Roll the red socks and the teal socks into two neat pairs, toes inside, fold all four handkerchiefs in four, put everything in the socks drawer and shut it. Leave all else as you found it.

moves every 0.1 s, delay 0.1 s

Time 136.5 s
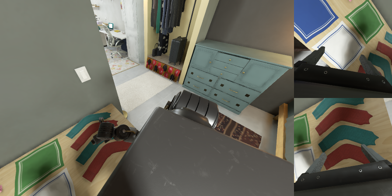C545 R426665320459588523572516567110e522646309 L364664228460588525523484596110e452647194 E440545

B506499450
B506499456
R499500499 L500500499 B505499462
B504500468
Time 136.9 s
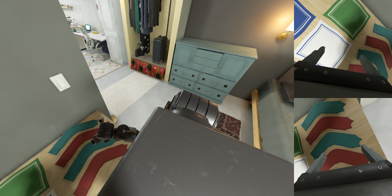C545 R426665320459588523572516567110e520646309 L364664228459588525523484596110e453647192 E440545

L500500499 B504500474
B503500480
L500500499 B501500488
R499499499
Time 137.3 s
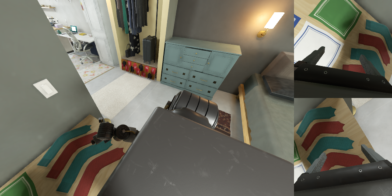C545 R426665319459588523572516567110e520646309 L364664228460588524523484596110e453647193 E440545

hold
hold
hold
hold
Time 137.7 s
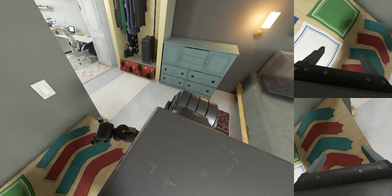C545 R425665319459588523572516567110e519646309 L364664228459588525523484596110e453647193 E440545

hold
E512503
E537510
E571520
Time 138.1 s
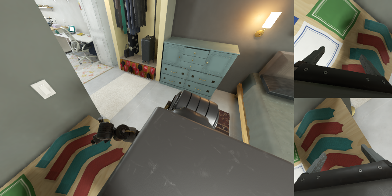C546 R428665321460588524574516566110e521646309 L364664231460588526526484595110e452646194 E441545

E603529
E626536
E637539
E636539
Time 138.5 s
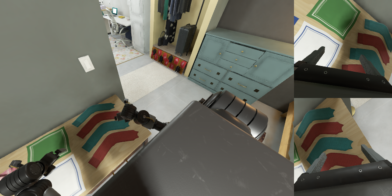C553 R474662345474588539595516527110e553643293 L378661291475588540564484575110e442644219 E467553

E622534
E596527
E561517
hold
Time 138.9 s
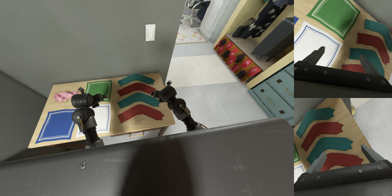C561 R533660345496588547596516478110e577641261 L422659344498588547593484534110e443641251 E496561

hold
hold
hold
hold
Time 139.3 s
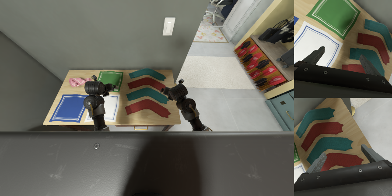C562 R540659343499588547595516471110e578640256 L430659350501588547595484528110e445641255 E500562

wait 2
B508500500
B522500500
B536500500
B542500501
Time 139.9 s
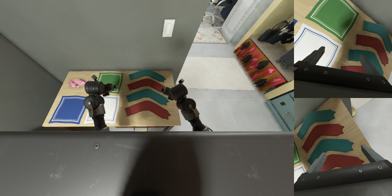C562 R540659344499588547595516472110e578640258 L430658350501588548595484528110e445641257 E500562

B538500501
B525500501
hold
hold
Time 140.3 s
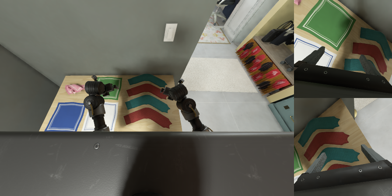C563 R540660342499589546595516471110e578640253 L430659348501588547595484528110e445641252 E500562

hold
hold
hold
hold
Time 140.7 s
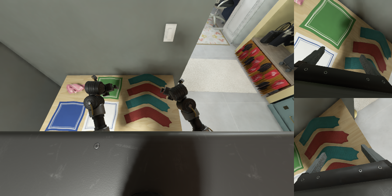C562 R540659343499588547595516471110e578640256 L430659349501588547595484528110e445641254 E500562

hold
hold
hold
hold
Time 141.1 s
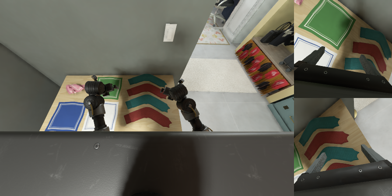C562 R540659343499588547595516471110e578640257 L430658350501588548595484528110e445641255 E500562

hold
R500504501e500503500 L500504501e500503500
R500510499e500510500 L500510499e500510500
R500518499e500518500 L500518499e500518500
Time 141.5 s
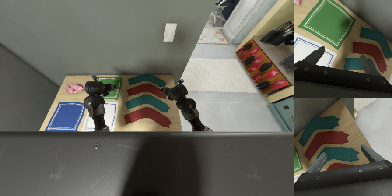C562 R540660343499588547595516471110e578640256 L430659349501588547595484528110e444641254 E500562

R500524500e501522499 L500524500e499522499
R500527501e502522499 L500527501e498523498
R500525500e502521499 L500525500e498522498
R500521499e500521500 L500521499e500521500
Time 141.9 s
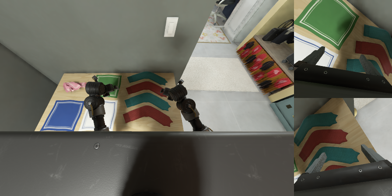C562 R540661343499588547595516471110e579640255 L430660349501588547595484528110e444641254 E500562

R500520499e499521500 L500520499e501521500
R500520500e499521500 L500520500e500521501
R500519500e499521501 L500519500e501521501
R500513500e497520502 L500513500e503519504
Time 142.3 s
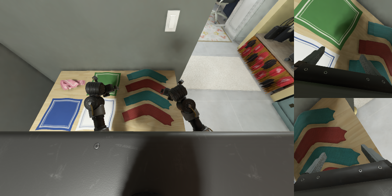C562 R540661343499588547595516471110e579640256 L430660349501588547595484528110e444641254 E500562

hold
hold
hold
hold
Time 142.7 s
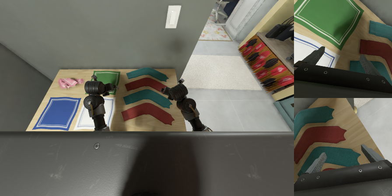C562 R540659343499588547595516471110e578640256 L430658349501588547595484528110e445641255 E500562

hold
R499506511496504500483 L515506513496499501483
R498512522492507499466 L531513525492498502466
R496515529489509499500 L536517530489498502500
